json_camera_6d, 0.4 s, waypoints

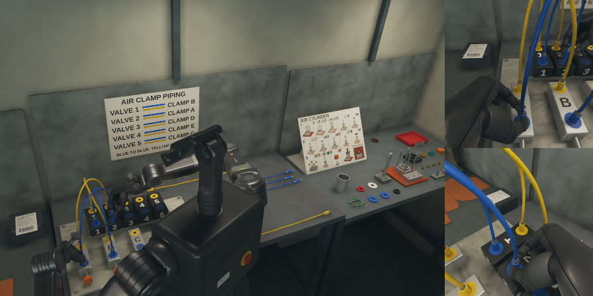R -425 251 1489, -35 94 1, -83 -31 47, 1, tips 14 36 124, 16 60 126, 7 45 62, -10 43 56, -22 42 50. L -483 377 1314, 40 51 76, 65 43 -63, 1, tips 15 -37 123, 15 -61 125, 7 -46 63, -10 -44 56, -22 -42 51. Base. Camera 1110, 5 -85 -52
{"right": {"position": [-0.425, 0.251, 1.489], "rotation": [-0.442, -0.156, -0.883, -0.826, -0.313, 0.469], "gripper": 0.001, "thumb": [0.014, 0.036, 0.124], "index": [0.016, 0.060, 0.126], "middle": [0.007, 0.045, 0.062], "ring": [-0.010, 0.043, 0.056], "little": [-0.022, 0.042, 0.050]}, "left": {"position": [-0.483, 0.377, 1.314], "rotation": [0.649, -0.743, 0.162, 0.649, 0.430, -0.627], "gripper": 0.001, "thumb": [0.015, -0.037, 0.123], "index": [0.015, -0.061, 0.125], "middle": [0.007, -0.046, 0.063], "ring": [-0.010, -0.044, 0.056], "little": [-0.022, -0.042, 0.051]}, "base": [0.000, 0.000, 0.000]}

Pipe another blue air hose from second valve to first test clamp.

{"right": {"position": [-0.426, 0.255, 1.490], "rotation": [-0.450, -0.137, -0.882, -0.826, -0.312, 0.470], "gripper": 0.000, "thumb": [0.015, 0.053, 0.118], "index": [0.018, 0.043, 0.120], "middle": [0.007, 0.045, 0.062], "ring": [-0.010, 0.042, 0.056], "little": [-0.021, 0.041, 0.051]}, "left": {"position": [-0.482, 0.380, 1.316], "rotation": [0.652, -0.739, 0.169, 0.649, 0.429, -0.628], "gripper": 0.000, "thumb": [0.015, -0.050, 0.118], "index": [0.017, -0.048, 0.120], "middle": [0.007, -0.045, 0.062], "ring": [-0.010, -0.043, 0.056], "little": [-0.022, -0.042, 0.051]}, "base": [0.000, 0.000, -0.001]}
